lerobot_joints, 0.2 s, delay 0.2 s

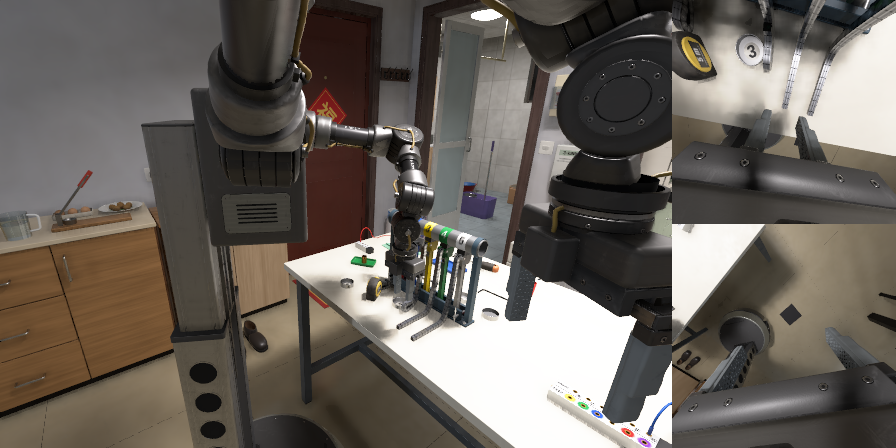R joints -4 127 -7 121 -60 26 127, 344 -532 420, 0 0 -100, 0 -100 0, 110. L joints 85 2 -120 103 -64 -14 39, 411 56 116, 5 3 -100, 47 -88 -1, 35. Torso joints 841. Base. Camera 115 -745 623, 12 94 -33, 99 -12 0
{"right_j1.pos": -4.1, "right_j2.pos": 127.5, "right_j3.pos": -7.1, "right_j4.pos": 121.1, "right_j5.pos": -59.5, "right_j6.pos": 25.6, "right_j7.pos": 127.2, "right_grip.pos": 100, "left_j1.pos": 84.5, "left_j2.pos": 1.7, "left_j3.pos": -120.1, "left_j4.pos": 103.5, "left_j5.pos": -64.0, "left_j6.pos": -14.4, "left_j7.pos": 38.6, "left_grip.pos": 32, "t1.pos": 841.1, "forward.pos": 0.0, "left.pos": 0.0, "turn_left.pos": 0.0}

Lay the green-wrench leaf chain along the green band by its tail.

{"right_j1.pos": -4.0, "right_j2.pos": 127.5, "right_j3.pos": -7.1, "right_j4.pos": 121.2, "right_j5.pos": -59.5, "right_j6.pos": 25.7, "right_j7.pos": 127.2, "right_grip.pos": 100, "left_j1.pos": 74.8, "left_j2.pos": -1.8, "left_j3.pos": -125.8, "left_j4.pos": 92.2, "left_j5.pos": -58.2, "left_j6.pos": -21.1, "left_j7.pos": 32.7, "left_grip.pos": 32, "t1.pos": 840.7, "forward.pos": 0.0, "left.pos": 0.0, "turn_left.pos": 0.0}
